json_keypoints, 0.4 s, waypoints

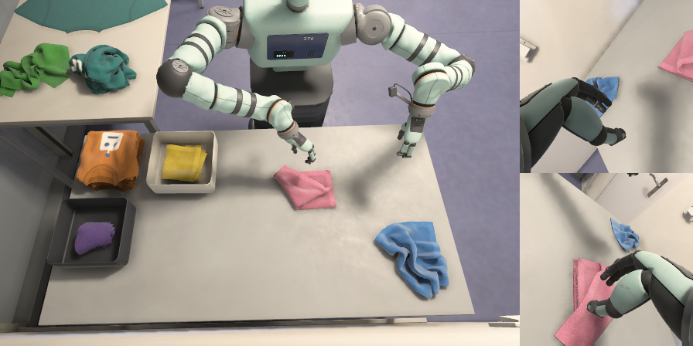R 433 9 874, 2 0 -100, 60 80 1, 37, tips 13 15 104, 18 64 105, 4 64 105. L 464 288 971, -9 1 -100, -99 13 9, 39, tips 12 -14 104, 18 -66 105, 3 -65 105. Base. Camera 926 -114 1797, -42 -2 -91, 2 100 -3
{"right": {"points": [431.4, 8.8, 993.9, 416.5, -13.6, 873.6, 450.5, 32.0, 874.3], "thumb": [12.8, 14.6, 104.4], "index": [17.8, 64.0, 105.4], "middle": [3.6, 64.1, 105.4]}, "left": {"points": [474.9, 287.3, 1090.9, 434.7, 292.1, 974.1, 493.0, 284.4, 968.7], "thumb": [12.3, -13.6, 104.3], "index": [17.6, -65.6, 105.0], "middle": [3.3, -65.2, 105.4]}, "base": [0.0, 0.0, 0.000]}

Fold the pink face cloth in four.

{"right": {"points": [397.4, -69.6, 959.3, 381.1, -81.6, 837.6, 427.9, -49.0, 841.6], "thumb": [13.1, 14.8, 104.4], "index": [17.8, 64.1, 105.4], "middle": [3.6, 64.2, 105.4]}, "left": {"points": [474.9, 287.1, 1090.9, 434.4, 292.1, 974.2, 493.1, 284.4, 968.7], "thumb": [12.4, -14.0, 104.3], "index": [17.5, -65.1, 105.0], "middle": [3.3, -65.3, 105.4]}, "base": [0.2, 0.1, 0.000]}
